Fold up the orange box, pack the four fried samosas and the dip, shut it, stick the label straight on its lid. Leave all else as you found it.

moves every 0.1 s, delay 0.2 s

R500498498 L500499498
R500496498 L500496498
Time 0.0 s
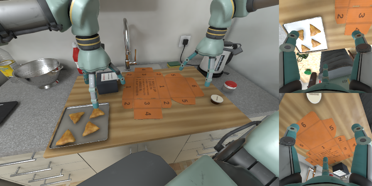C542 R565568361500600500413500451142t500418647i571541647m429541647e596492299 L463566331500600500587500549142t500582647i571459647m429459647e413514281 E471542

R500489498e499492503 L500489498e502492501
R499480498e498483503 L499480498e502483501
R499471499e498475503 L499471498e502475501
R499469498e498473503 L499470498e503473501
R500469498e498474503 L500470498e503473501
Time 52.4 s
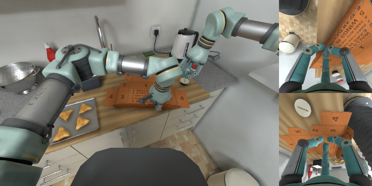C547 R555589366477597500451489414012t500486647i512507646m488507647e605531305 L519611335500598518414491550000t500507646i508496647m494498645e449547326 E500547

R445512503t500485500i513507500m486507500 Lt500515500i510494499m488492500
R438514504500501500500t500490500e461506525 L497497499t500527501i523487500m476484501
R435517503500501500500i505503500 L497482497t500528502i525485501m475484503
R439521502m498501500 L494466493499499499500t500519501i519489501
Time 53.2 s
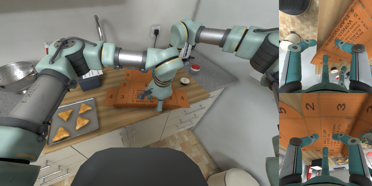C547 R524599368478597500449488415044t500470647i526515646m474515647e585535317 L517602334502599517413493548056t500537646i532482646m470482647e445542325 E500547

R498536499 L432499496487472475500
R499526498 L434502495487472476500
R501514498 L443510496490477480500
R500510497500500500500 L455518498492483485500
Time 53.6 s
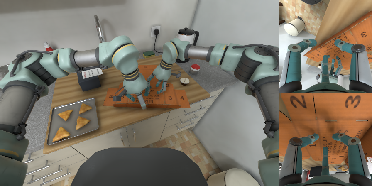C547 R520617368478597500448488415044t500470647i526515646m474515647e583546319 L496598331526596507405524518056t500536646i531482646m469482647e412554320 E500547

Rt500498501 L473526502495490491500
L488526505
Ri500500502 L498518504
L500508502
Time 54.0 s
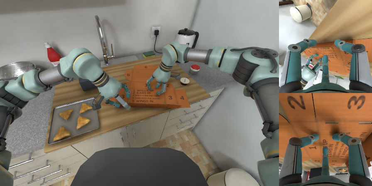C547 R521618370478598502448490415043t500471646i526515645m474515647e584548321 L479603332544589505411545492056t500536646i531482646m469482647e389569307 E500547

Rt500497502i501499502
hold
Ri501499502
Rt500496502
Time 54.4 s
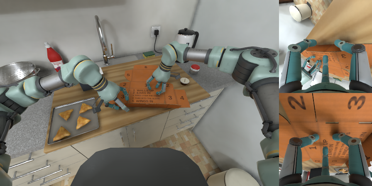C547 R521618370478598501448490415043t500471646i526515646m474515647e583547321 L478608333545589505411545491056t500536646i531482646m469482647e388573305 E500547

Ri501499502
L501499501
L502500502
Rt500495501
hold
Ri502500502 L500499500
Rt500495502
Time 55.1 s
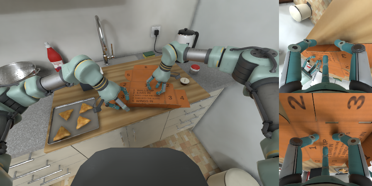C547 R521618370478598501448490415043t500471646i526515646m474515647e583547321 L478608333545589505411545491056t500536646i531482646m469482647e388572306 E500547

hold
R501510498 L499500501
Ri502501503 L498502502499500499500
L496500507499502495500
L494495515500505491500
L496491522501508488500
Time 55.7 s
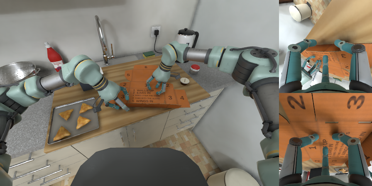C547 R521618370478598501448489415043t500471646i526514646m474515647e583547321 L478608333545589505411546491056t500536646i531482646m469482647e388573306 E500547

L502492527501509489500
Ri503502502 L512495527500510493500
L523497524500511497500
L532498517500512499500
